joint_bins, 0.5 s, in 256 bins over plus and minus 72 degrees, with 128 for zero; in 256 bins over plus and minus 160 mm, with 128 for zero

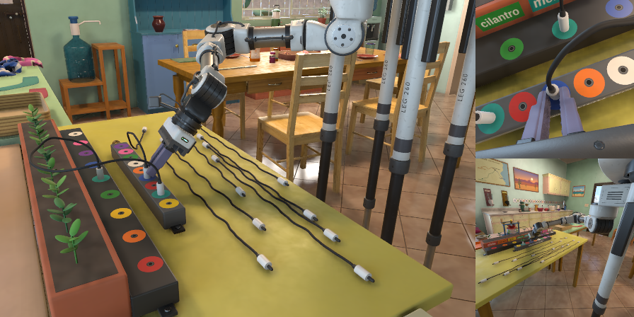R joints 48 87 -103 110 42 -70 84, 837 37 60, 64 -9 -77, -15 -99 0, 13. Torso joints 672. Base. Camera 1079 862 434, -46 -80 -38, -87 49 1

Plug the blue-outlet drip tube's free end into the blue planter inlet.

129 129 129 131 129 126 129 54 128 128 128 128
